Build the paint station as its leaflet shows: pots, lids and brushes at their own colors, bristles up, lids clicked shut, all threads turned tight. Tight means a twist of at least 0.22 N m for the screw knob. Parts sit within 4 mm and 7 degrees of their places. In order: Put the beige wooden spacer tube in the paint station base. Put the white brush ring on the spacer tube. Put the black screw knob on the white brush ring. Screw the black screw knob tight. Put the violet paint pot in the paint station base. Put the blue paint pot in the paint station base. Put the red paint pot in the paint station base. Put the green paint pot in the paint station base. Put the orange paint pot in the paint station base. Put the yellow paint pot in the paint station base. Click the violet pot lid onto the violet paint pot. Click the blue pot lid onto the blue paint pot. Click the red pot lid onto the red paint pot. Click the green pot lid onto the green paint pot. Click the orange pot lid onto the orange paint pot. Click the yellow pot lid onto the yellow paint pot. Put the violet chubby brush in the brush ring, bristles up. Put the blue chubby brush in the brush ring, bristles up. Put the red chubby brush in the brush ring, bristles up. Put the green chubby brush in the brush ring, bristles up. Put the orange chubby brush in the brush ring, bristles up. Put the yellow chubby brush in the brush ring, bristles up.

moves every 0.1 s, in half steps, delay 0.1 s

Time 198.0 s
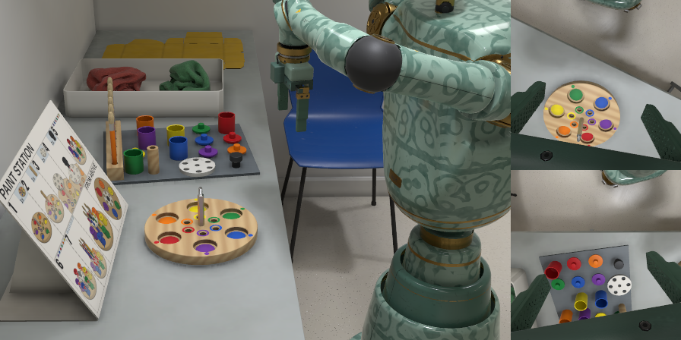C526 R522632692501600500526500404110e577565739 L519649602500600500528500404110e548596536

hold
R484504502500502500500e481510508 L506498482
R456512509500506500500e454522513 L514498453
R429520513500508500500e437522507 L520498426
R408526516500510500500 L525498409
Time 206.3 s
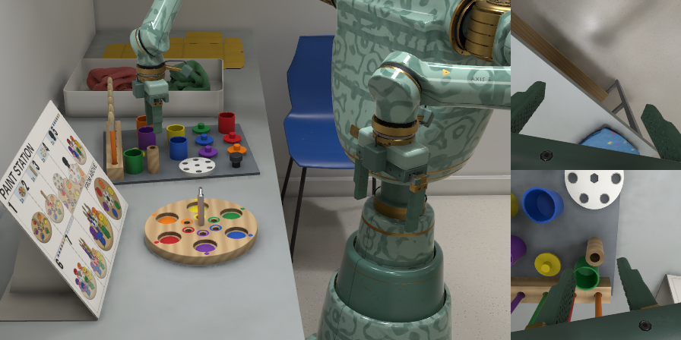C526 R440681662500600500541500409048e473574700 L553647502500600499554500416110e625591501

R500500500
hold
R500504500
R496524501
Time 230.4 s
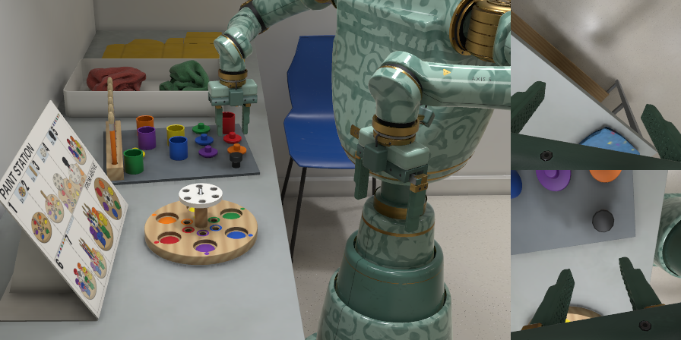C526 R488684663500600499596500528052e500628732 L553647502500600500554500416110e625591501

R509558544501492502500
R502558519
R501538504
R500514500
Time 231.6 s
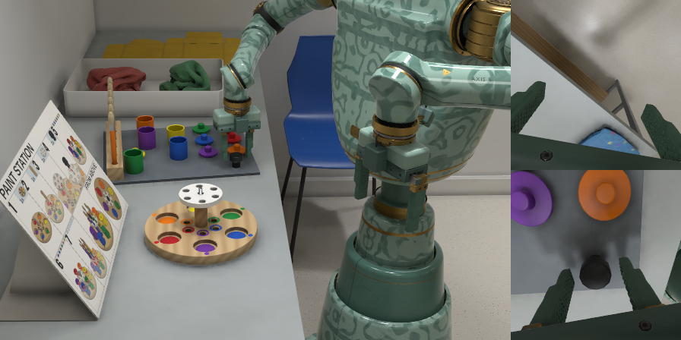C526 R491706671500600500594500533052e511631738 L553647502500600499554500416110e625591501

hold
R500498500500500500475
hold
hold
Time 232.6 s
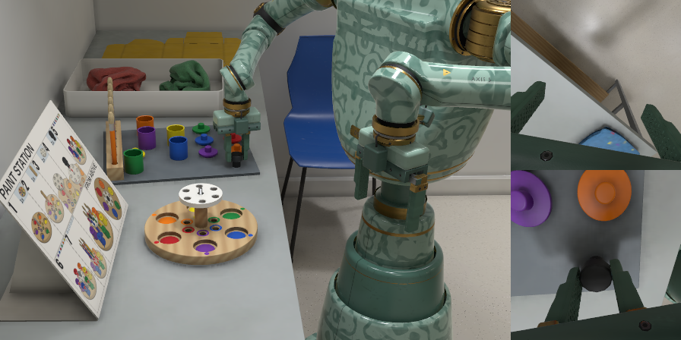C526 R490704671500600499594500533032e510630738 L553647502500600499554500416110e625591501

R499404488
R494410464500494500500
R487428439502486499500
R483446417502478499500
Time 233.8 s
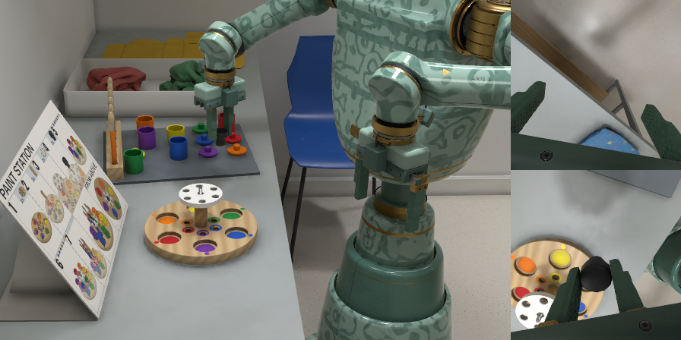C526 R481671628500600500575499566032e483635697 L553647502500600499554500416110e625591501

R481474398498474501500
R482476400498472501500e487476403
R481484401497470500500e499482404
R481502408497476500500
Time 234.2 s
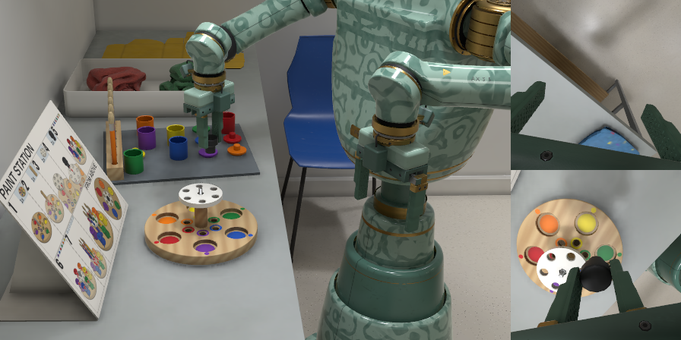C526 R477666606501600501560499580032e478631675 L553647502500600499554500416110e625591501

R485522423498484501500
R490544455497492502500
R496556485
R498540501
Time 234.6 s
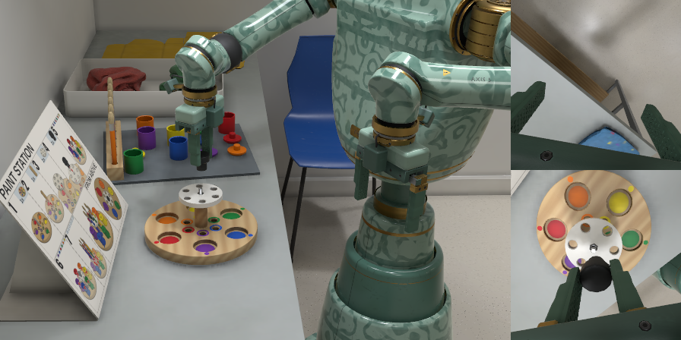C526 R473670590501600501549499587032e482632659 L553647502500600499554500416110e625591501

hold
R501502502
hold
R501502502
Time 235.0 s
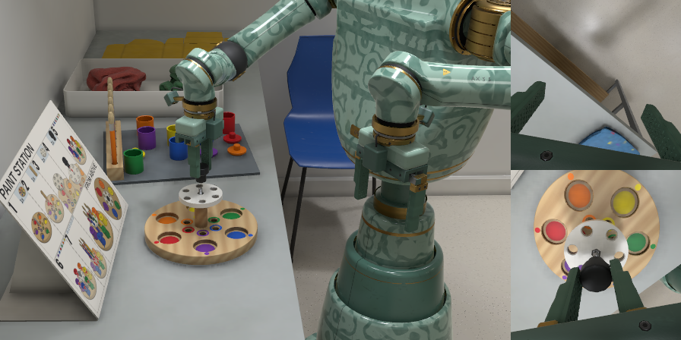C526 R473675590500600499549501587032e485636660 L553647502500600499554500416110e625591501

R500514503
R497524502
R498526501
R498522501
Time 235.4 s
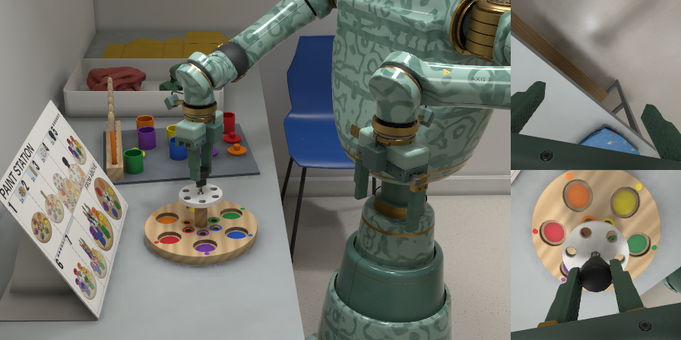C526 R473678590500600499549500587032e486637660 L553647502500600499554500416110e625591501

R501518502e512516499
R501516502
R501510502
hold
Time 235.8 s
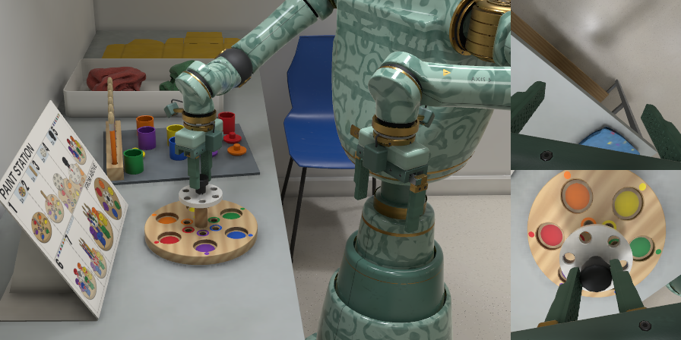C526 R473682590500600499549501587032e488640660 L553647502500600499554500416110e625591501

hold
R501504502500544497500
R501504502500590497500
R501504502500612497500e498498501
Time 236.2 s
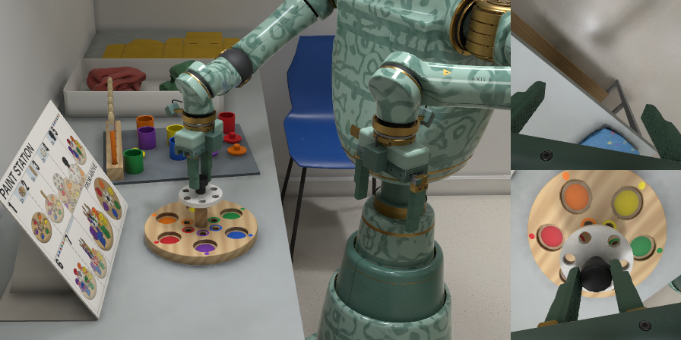C526 R473682590500600499558501581032e488640660 L553647502500600499554500416110e625591501

R501504502500612497500
R501504502500612497500
R501504502500612497500
R501504502500612497500e500500500
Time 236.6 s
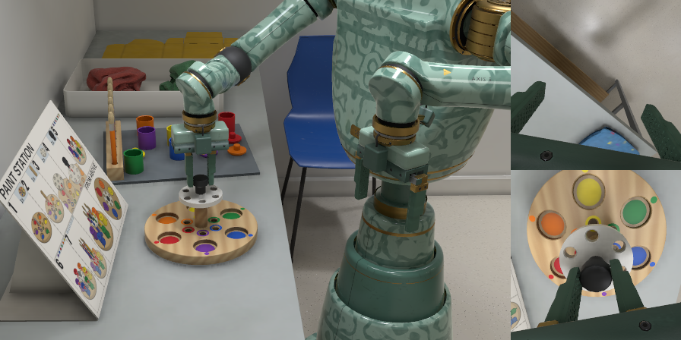C526 R473682590499600499599501515032e487639660 L553647502500600499554500416110e625591501

R501504502500614497500
R501504502499614496500
R501504502499614496500
R500504500498612497500e498498501
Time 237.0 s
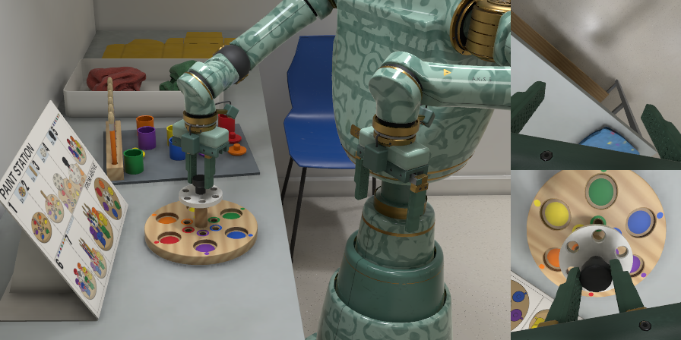C526 R473682590499600500579501439032e486638660 L553647502500600499554500416110e625591501

R498504501499612498500
R500504503499612498500
R500504503499612498500
R500504503499614498500e497500502
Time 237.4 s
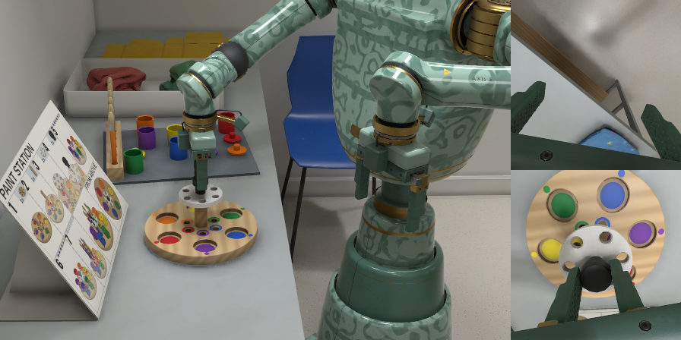C526 R473682590499600500511501401032e485636660 L553647502500600499554500416110e625591501

R500502503499606498500
R500502503499568498500
R500502503500528500500
hold
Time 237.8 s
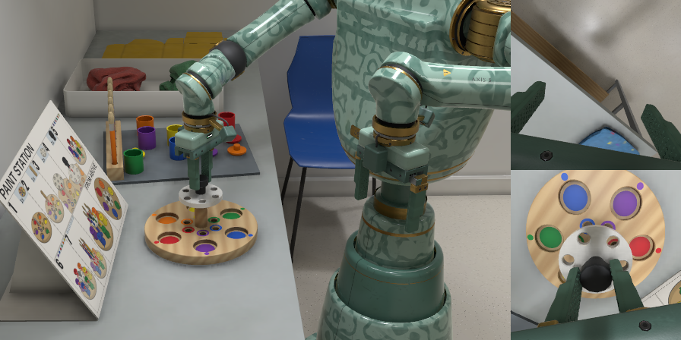C526 R473682590500600500446500416032e484636661 L553647502500600499554500416110e625591501

hold
R500502503500500500511
hold
hold
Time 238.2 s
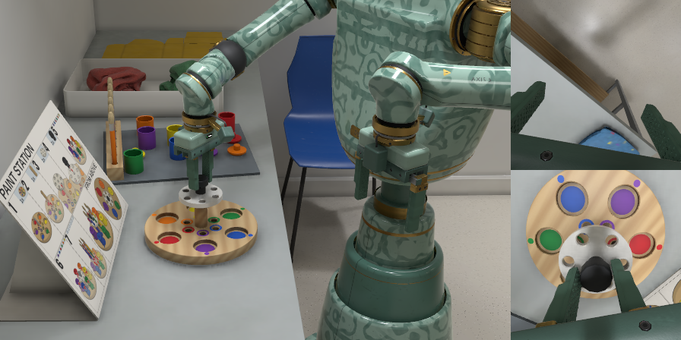C526 R473682590500600501443500418043e484636661 L553647502500600499554500416110e625591501

hold
R500500500500492500500
R500500500500456500500
R500500500498418501500
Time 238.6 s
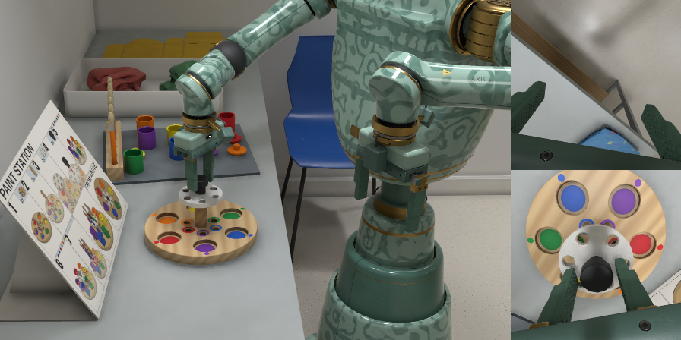C526 R473682590500600501445500416043e484636661 L553647502500600499554500416110e625591501

R501498502498398501500e507510499
R501498502501394502500
R500500500501394502500
R500500500500392500500
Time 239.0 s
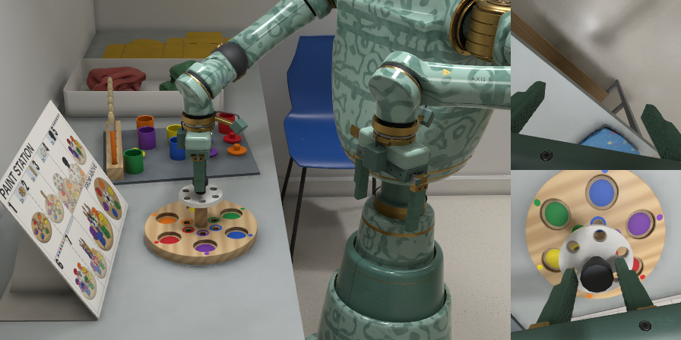C526 R473682590500600500508500400043e485637661 L553647502500600499554500416110e625591501

R501500502500392500500
R501500502498394501500e507510499
R500500500498394501500
R502498499500394503500
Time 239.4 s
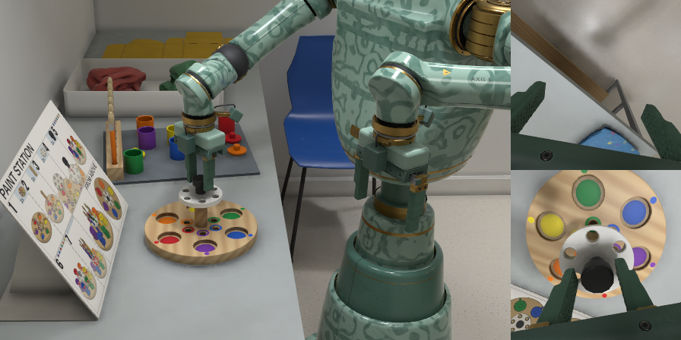C526 R473682590500600499576500435043e486638661 L553647502500600499554500416110e625591501

R500498500500394503500
R501500502501392502500e508506497
R501500502501392502500
R501500502501394502500
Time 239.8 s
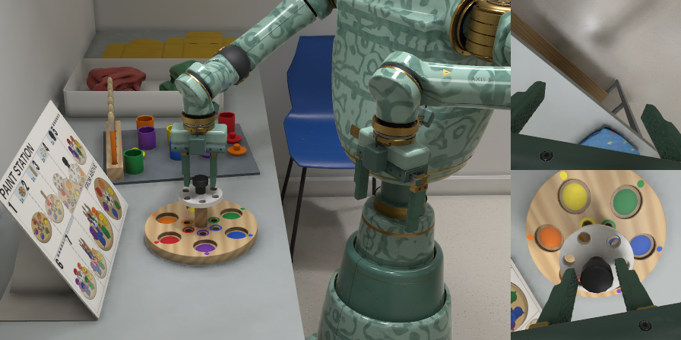C526 R473682590500600499600500507043e487639660 L553647502500600499554500416110e625591501

R500500500498394501500
R500500500498392501500e506506498
R500498500500392503500
R501498502501392502500
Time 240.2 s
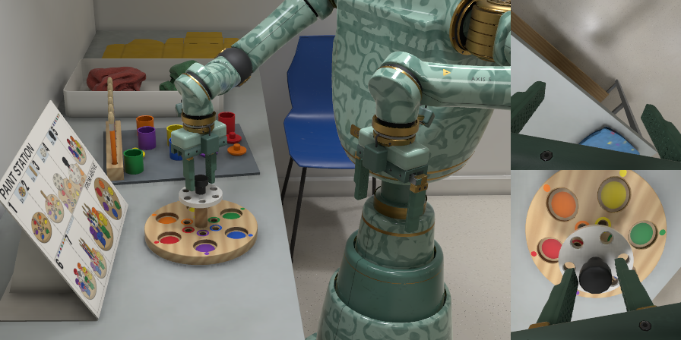C526 R473683590501600499567500575043e488640660 L553647502500600499554500416110e625591501

R501500502500394500500
R500500500498394501500e506508498
R500500500498394501500
R501498502500392503500
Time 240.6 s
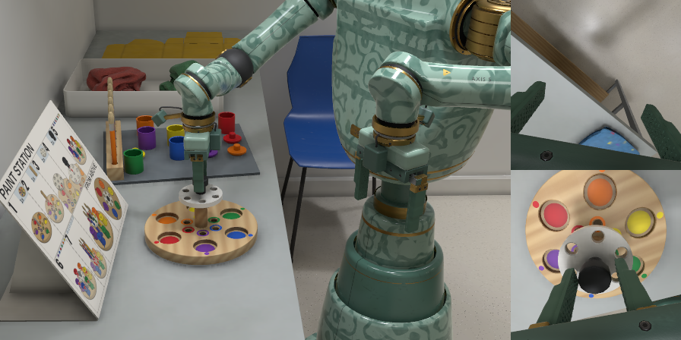C526 R473682590501600499495501600043e488640660 L553647502500600499554500416110e625591501

R501498502500394503500
R500500500501394502500e506506495
R500500500500394500500
R500500500500392500500
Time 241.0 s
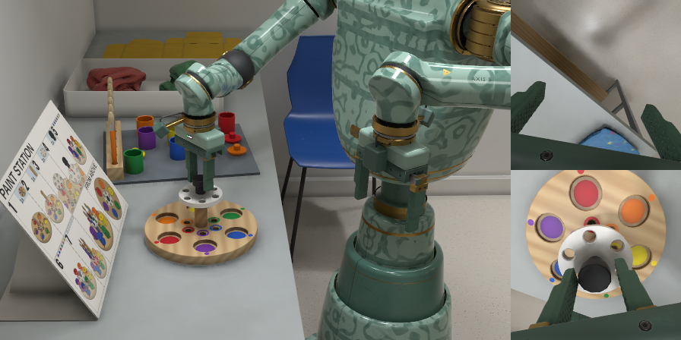C526 R473682590501600500427500568043e489641659 L553647502500600499554500416110e625591501

R501498502498392501500
R501498502498400501500e506506498
R501498502500436500500
R500500500500476500500
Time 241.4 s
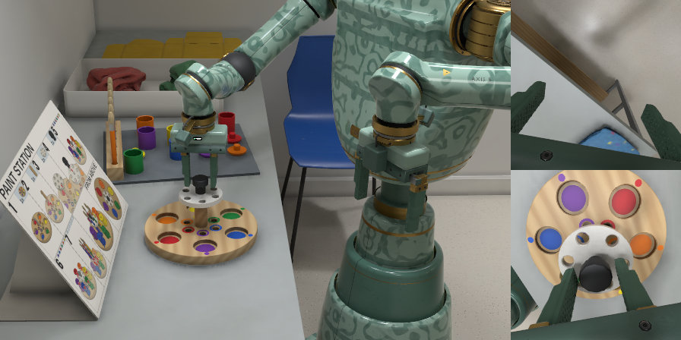C526 R473682590501600500400501498043e490642659 L553647502500600499554500416110e625591501

hold
R500500500500500500484
hold
hold
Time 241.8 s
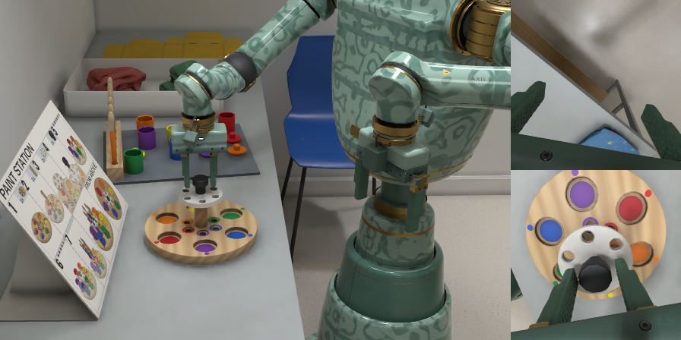C526 R473682590501600500401501487035e490642658 L553647502500600499554500416110e625591501

hold
R501500502500508500500
R501498502500544500500
R501498502500582500500
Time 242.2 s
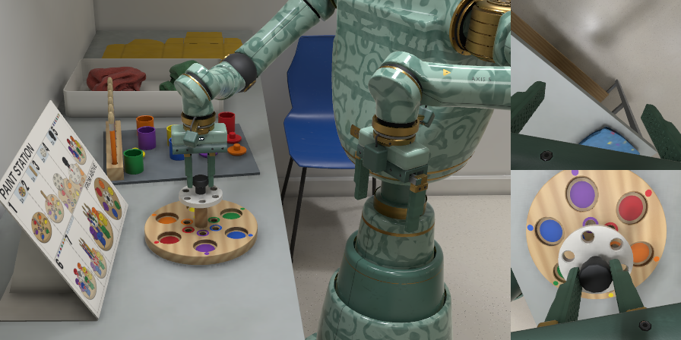C526 R473682590501600500401501489032e490642658 L553647502500600499554500416110e625591501

R500498500500602500500e498498501
R500498500500606500500
R500498500499608498500
R500498500500608497500
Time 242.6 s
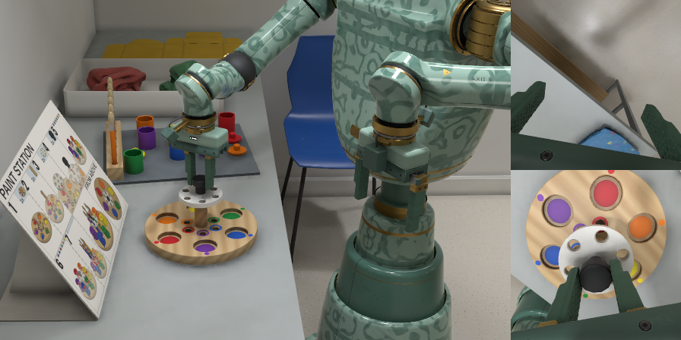C526 R473682590500600500415500553032e490642659 L553647502500600499554500416110e625591501

R498498501500608497500e498498501
R498498501499608498500
R498498501500608500500
R498498501499608498500
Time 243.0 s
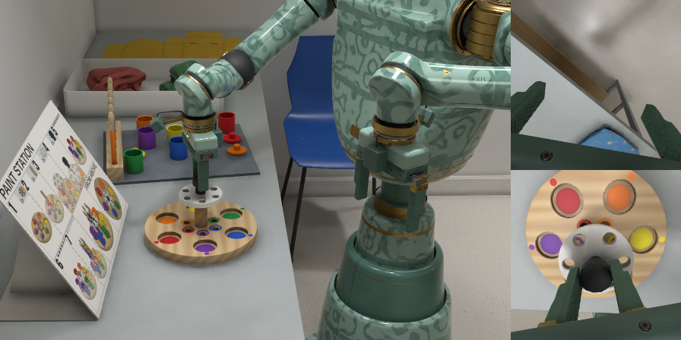C526 R473683590501600500477500597032e489641659 L553647502500600499554500416110e625591501

R498498501499606498500e498500504
R498498501500608500500
R500498503500608500500
R500498503500608500500
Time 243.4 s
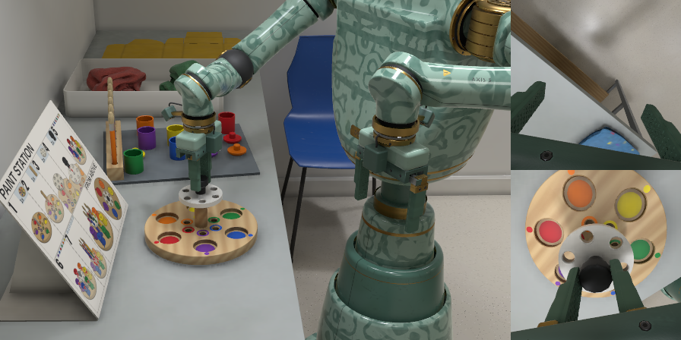C526 R473683590501600499552500585032e488640660 L553647502500600500554500416110e625591501

R500498503500606500500e497498502
R500498503502606499500
R500498503502608499500
R500498503500608497500e497496502
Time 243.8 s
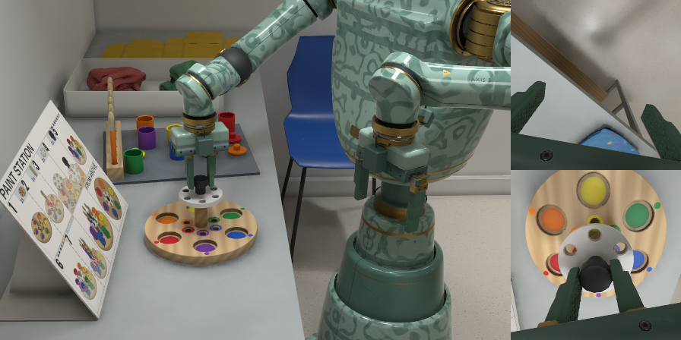C526 R473683590500600499597500525032e487640660 L553647502500600500554500416110e625591501

R501498504500608497500
R501498504500606497500
R501498504500606497500
R501498504500608497500e498496501
